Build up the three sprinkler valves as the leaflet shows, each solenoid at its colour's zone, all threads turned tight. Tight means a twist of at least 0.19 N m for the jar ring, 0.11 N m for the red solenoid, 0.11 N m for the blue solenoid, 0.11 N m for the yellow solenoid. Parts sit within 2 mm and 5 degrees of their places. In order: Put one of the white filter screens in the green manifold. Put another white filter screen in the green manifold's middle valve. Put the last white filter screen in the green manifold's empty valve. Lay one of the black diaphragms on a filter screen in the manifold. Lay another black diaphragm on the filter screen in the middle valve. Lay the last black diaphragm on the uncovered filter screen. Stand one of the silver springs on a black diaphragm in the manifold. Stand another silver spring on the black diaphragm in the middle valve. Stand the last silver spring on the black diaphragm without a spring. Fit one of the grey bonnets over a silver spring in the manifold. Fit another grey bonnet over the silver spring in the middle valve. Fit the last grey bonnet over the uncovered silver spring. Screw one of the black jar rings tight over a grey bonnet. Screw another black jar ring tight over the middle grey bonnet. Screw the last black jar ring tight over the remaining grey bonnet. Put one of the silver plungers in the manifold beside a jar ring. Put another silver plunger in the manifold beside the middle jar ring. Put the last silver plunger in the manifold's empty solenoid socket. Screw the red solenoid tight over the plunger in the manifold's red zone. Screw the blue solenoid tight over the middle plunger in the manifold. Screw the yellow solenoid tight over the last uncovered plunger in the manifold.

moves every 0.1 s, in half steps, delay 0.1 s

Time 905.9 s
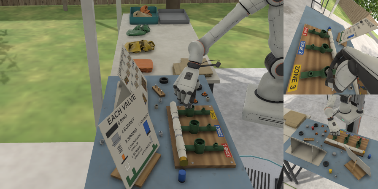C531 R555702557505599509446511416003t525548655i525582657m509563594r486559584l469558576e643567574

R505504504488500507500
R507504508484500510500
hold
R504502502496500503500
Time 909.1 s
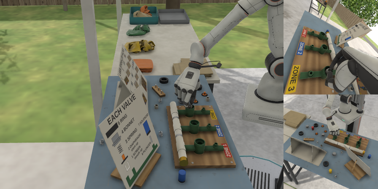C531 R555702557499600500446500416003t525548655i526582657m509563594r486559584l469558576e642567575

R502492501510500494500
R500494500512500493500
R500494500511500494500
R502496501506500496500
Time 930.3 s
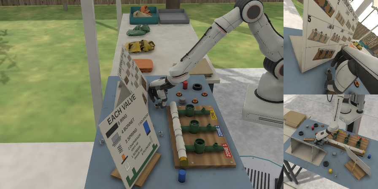C531 R514715580496600505445493584015t524541655i524593657m509561605r486557594l470555585e613582563

hold
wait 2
R504498502
Rt500503500i500497500
Rt500505500i500495500
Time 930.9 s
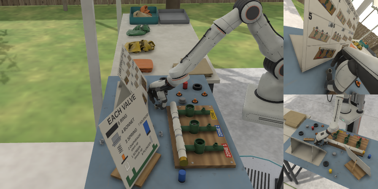C531 R514717580496600505445493583015t524541655i524593657m509561605r486557594l470555585e612583563

Ri501495500
Rt500503500i501494500
Rt500502500i501494500
Rt500502500i500494500
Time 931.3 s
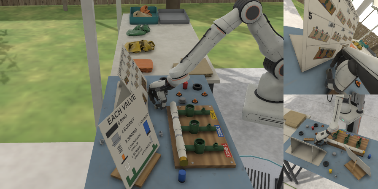C531 R514717580496600505445493583008t524545655i525588657m509561605r486557594l470555585e612583563

Rt500503500i500494500
Rt500503500i500494500
Rt500504499i501494499
Rt500501499i500498498
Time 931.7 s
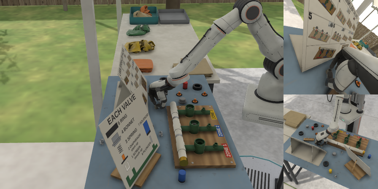C531 R514717580496600505445493583003t524548655i525582658m509561605r486557594l470555585e612583563

Rt501503498i501497497m500500496r500500496l500501497
Rl501500496
Rt501504498i501495498m500500495r500500496l501500496
Rm500500495r500500496l501501496
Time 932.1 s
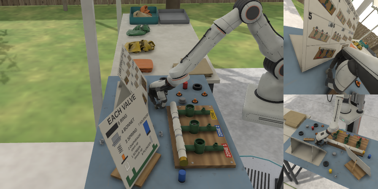C531 R514717580496600505445493583003t524547655i526582657m509561602r486557591l470556582e612583563

hold
R502494501m500500496r500501496l500501497
R502482501
R503462499m500501497r500501497l500501498
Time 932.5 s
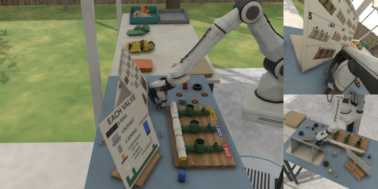C531 R514717580496600505445493583003t524547655i526581657m509561597r486557587l470557578e612583563

R505436498500498500500
R508416493500494500500
R512404479498484499500
R517402464499472497500
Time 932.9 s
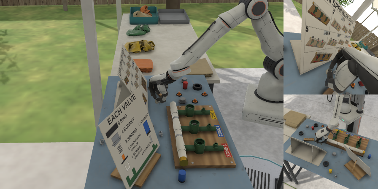C531 R514704579495600505444493582004t524547655i526581657m509562594r486558584l469558576e619577564

R526418450497462496500
R531436439497454496500
R533454434497450496500
R533466429495448496500
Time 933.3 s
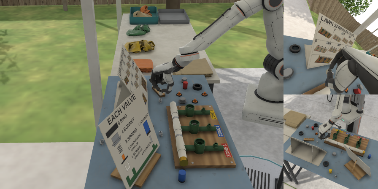C531 R519687569496600504424494565004t524547655i526581657m509562594r486558584l469558576e636569565

R534474428495446496500
R533480429495444496500
R532484431495446496500
R532488433497450496500
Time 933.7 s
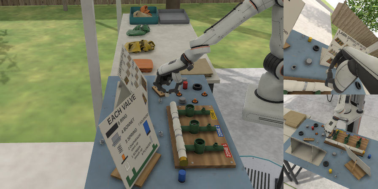C531 R526681553498600502405497530004t524547655i526581657m509562594r486558584l469558576e648566567

R528492440497456496500
R526494446495460496500
R524494449495462496500
R523494451497462496500
